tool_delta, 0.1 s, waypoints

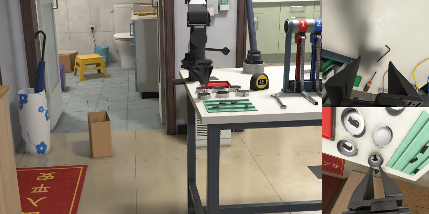R 154 396 1629, -5 100 -6, 62 -2 -78, 20. L 852 325 1844, 1 100 -1, 97 0 23, 75. Camera 457, -1 29 96, 100 3 0

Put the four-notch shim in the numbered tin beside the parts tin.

R507488463502501501499
